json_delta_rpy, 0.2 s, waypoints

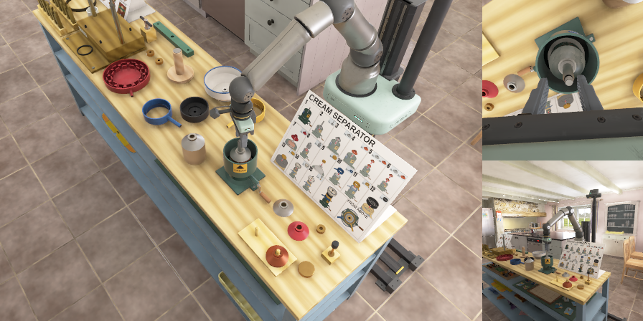R 614 -21 1024, 0 0 -100, -34 -94 0, 40. Base. Camera 1159 660 2049, -38 -47 -80, -78 62 0

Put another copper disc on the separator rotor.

{"arm": {"position": {"x": 10.2, "y": 27.6, "z": 32.0}, "rotation": {"roll": -0.2, "pitch": -1.1, "yaw": 1.5}}, "base": {"forward": 0.1, "left": -0.2, "turn_left": 0.0}}
